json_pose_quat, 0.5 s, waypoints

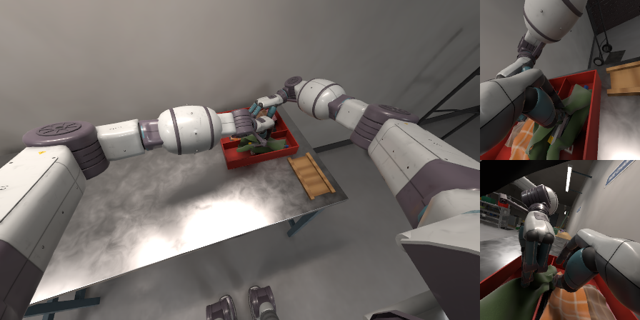R 738 -244 102, -32 52 -79, 5 85 53, 29, tips 21 33 154, 30 82 155, 6 82 155. L 667 -267 72, 11 -16 -98, -59 78 -20, 0, tips 20 -48 151, 25 -66 153, 8 -56 79. Base. Head -14 54. Camera 164 -18 673, 56 -14 -81, -25 -97 0
{"right": {"position": [0.738, -0.244, 0.102], "rotation": [0.162, 0.023, -0.947, -0.277], "gripper": 0.029, "thumb": [0.021, 0.033, 0.154], "index": [0.030, 0.082, 0.155], "middle": [0.006, 0.082, 0.155]}, "left": {"position": [0.667, -0.267, 0.072], "rotation": [0.026, -0.316, 0.944, -0.096], "gripper": 0.000, "thumb": [0.020, -0.048, 0.151], "index": [0.025, -0.066, 0.153], "middle": [0.008, -0.056, 0.079]}, "base": [0.000, 0.000, 0.000], "head": [-0.250, 0.951]}

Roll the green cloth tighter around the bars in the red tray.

{"right": {"position": [0.753, -0.269, 0.127], "rotation": [0.111, -0.004, -0.967, -0.228], "gripper": 0.030, "middle": [0.006, 0.083, 0.155]}, "left": {"position": [0.667, -0.267, 0.073], "rotation": [0.027, -0.316, 0.944, -0.096], "thumb": [0.025, -0.075, 0.140], "index": [0.030, -0.041, 0.141]}, "head": [-0.248, 0.951]}
